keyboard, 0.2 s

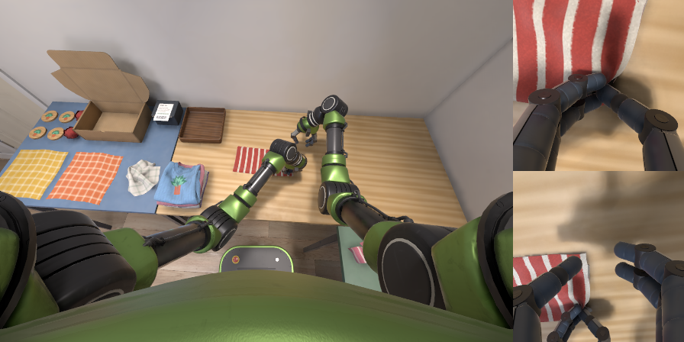R 217 756 537, 0 100 0, 99 0 -12, 31, tips 0 -25 145, 12 23 146, -12 24 147. L 154 806 411, -5 98 17, 100 6 -6, 0, tips 0 6 145, 12 -1 146, -12 -3 146. Base. Head 0 63. Camera 828, 0 89 45, 100 0 0

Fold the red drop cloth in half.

R> a10 f4 s6 L> r2 i6 q2 l1
